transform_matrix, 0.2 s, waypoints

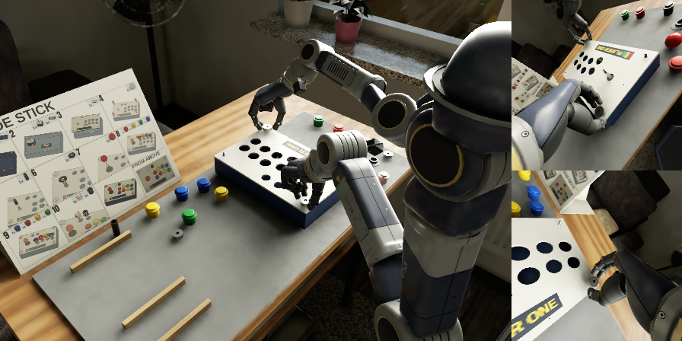R 621 -133 81, 0 -1 -100, 85 53 0, 27, tips 15 26 124, 23 68 125, 6 68 125, -10 40 65, -22 39 58. L 358 33 81, -1 0 -100, -93 37 1, 27, tips 15 -26 124, 24 -67 125, 6 -68 125, -9 -39 65, -21 -39 59. Base. Camera -35 630 715, 53 -58 -62, -73 -68 2
right matrix: -0.529 0.849 0.004 0.621 0.849 0.529 -0.012 -0.133 -0.012 -0.003 -1.000 0.081; gripper: 0.027; thumb: 0.015 0.026 0.124; index: 0.023 0.068 0.125; middle: 0.006 0.068 0.125; ring: -0.010 0.040 0.065; little: -0.022 0.039 0.058
left matrix: -0.374 -0.927 -0.012 0.358 -0.927 0.374 0.000 0.033 0.004 0.011 -1.000 0.081; gripper: 0.027; thumb: 0.015 -0.026 0.124; index: 0.024 -0.067 0.125; middle: 0.006 -0.068 0.125; ring: -0.009 -0.039 0.065; little: -0.021 -0.039 0.059
base: 0.000 0.000 0.000

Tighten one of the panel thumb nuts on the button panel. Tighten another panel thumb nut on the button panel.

right matrix: -0.821 0.571 -0.003 0.620 0.571 0.821 -0.001 -0.130 0.002 -0.003 -1.000 0.080; gripper: 0.021; thumb: 0.015 0.029 0.124; index: 0.023 0.064 0.125; middle: 0.006 0.064 0.125; ring: -0.010 0.040 0.066; little: -0.021 0.039 0.060
left matrix: 0.020 -1.000 -0.007 0.358 -1.000 -0.020 -0.003 0.034 0.003 0.007 -1.000 0.082; gripper: 0.019; thumb: 0.015 -0.030 0.124; index: 0.024 -0.062 0.125; middle: 0.006 -0.063 0.125; ring: -0.009 -0.040 0.067; little: -0.021 -0.040 0.059
